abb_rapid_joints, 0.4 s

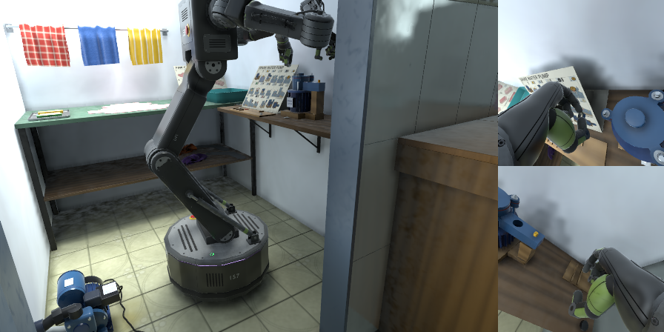R joints 62 50 -53 123 52 -90 52, 473 -185 1035, 0 0 -100, 99 13 0, 23, tips 17 21 106, 17 73 107, 6 44 74, -10 40 66, -21 39 60. L joints 83 36 -82 108 51 -111 110, 501 187 1011, -1 1 -100, -68 -73 0, 2, tips 17 -34 106, 18 -58 108, 6 -44 70, -10 -41 62, -22 -39 57. Torso joints 456. Base. Camera -329 -1296 1027, 35 88 -32, 93 -38 -3
T_ROB_R: MoveAbsJ [62.2,50.1,-52.8,122.7,51.8,-90.0,51.6], vmax, fine, tool0;
T_ROB_R: g_MoveTo 23.0;
T_ROB_R: Set_thumb [16.8,20.5,106.1];
T_ROB_R: Set_index [16.9,73.2,107.3];
T_ROB_R: Set_middle [6.2,43.9,74.3];
T_ROB_R: Set_ring [-9.7,40.0,65.8];
T_ROB_R: Set_little [-20.9,39.2,59.7];
T_ROB_L: MoveAbsJ [82.9,36.3,-82.5,108.5,51.1,-111.2,110.2], vmax, fine, tool0;
T_ROB_L: g_MoveTo 2.4;
T_ROB_L: Set_thumb [17.2,-33.5,106.1];
T_ROB_L: Set_index [18.3,-58.2,108.1];
T_ROB_L: Set_middle [6.3,-43.6,70.3];
T_ROB_L: Set_ring [-9.8,-40.5,62.5];
T_ROB_L: Set_little [-21.5,-39.3,56.7];
Set_torso [456.3];
Set_base [0.0,0.0,0.0];

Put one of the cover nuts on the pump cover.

T_ROB_R: MoveAbsJ [63.2,49.9,-52.3,122.7,52.8,-90.9,51.5], vmax, fine, tool0;
T_ROB_R: g_MoveTo 23.6;
T_ROB_R: Set_thumb [16.8,20.5,106.2];
T_ROB_R: Set_index [16.6,74.0,107.6];
T_ROB_R: Set_middle [6.2,43.9,74.4];
T_ROB_R: Set_ring [-9.7,39.9,65.6];
T_ROB_R: Set_little [-20.6,39.2,59.9];
T_ROB_L: MoveAbsJ [88.8,30.2,-90.5,100.6,55.5,-106.5,114.5], vmax, fine, tool0;
T_ROB_L: g_MoveTo 0.3;
T_ROB_L: Set_thumb [17.5,-34.2,105.5];
T_ROB_L: Set_index [18.5,-56.6,107.4];
T_ROB_L: Set_middle [6.2,-43.6,70.3];
T_ROB_L: Set_ring [-9.9,-40.6,62.2];
T_ROB_L: Set_little [-21.3,-39.3,57.1];
Set_torso [448.6];
Set_base [0.0,0.1,0.0];
